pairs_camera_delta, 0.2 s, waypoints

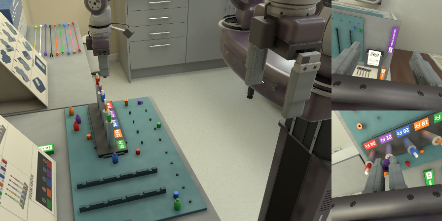R -198 -128 1042, -1 84 54, 12 54 -84, 14. L 162 -29 492, -1 85 53, 30 51 -81, 94. Base. Camera 644, 1 -84 -54

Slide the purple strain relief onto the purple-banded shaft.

R: position x=-16 y=-1 z=-6 rotation rx=-0.1 ry=+0.0 rz=-0.1 grip=-14 | L: position x=+0 y=+0 z=+0 rotation rx=+0.0 ry=+0.0 rz=+0.1 | base forward=+0 left=+0 turn_left=+0.0
